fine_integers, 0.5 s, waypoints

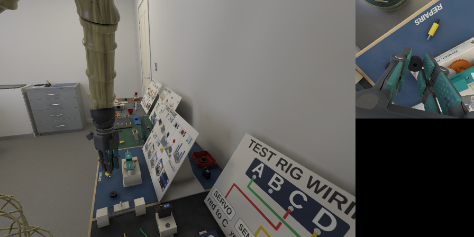R 517 -195 92, -1 -1 -100, 92 39 -1, 22. Camera 356 -850 520, 58 74 -34, 79 -61 1
51728,-19489,9198,-17390,-26136,130,2250

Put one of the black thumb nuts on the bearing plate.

56291,-16185,12332,-4737,-31020,74,1327
